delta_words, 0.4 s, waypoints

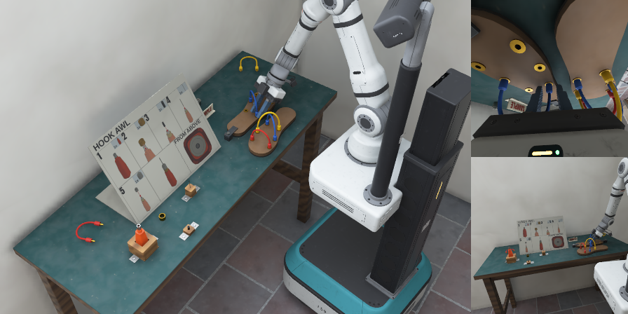R 54 1446 1559, -47 82 -32, 56 -1 -83, 27. Base. Camera 1486, -1 73 68, 100 2 0

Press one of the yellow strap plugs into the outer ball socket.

R right 15 up 20 away 10 cw 1 open 3
